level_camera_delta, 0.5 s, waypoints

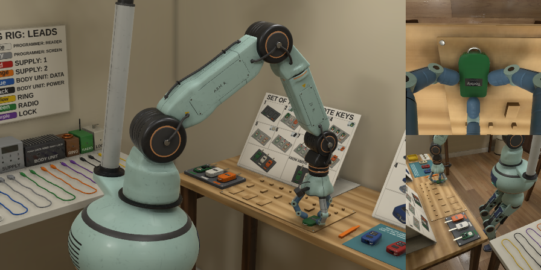R 349 764 1606, 0 100 0, -23 0 97, 39, tips 0 -28 133, 24 15 133, -23 13 132. Base. Camera 770, 0 30 95, 100 -2 0

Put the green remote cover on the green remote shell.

R455475555500500500485t500503498i496496498m502499499 B500500500
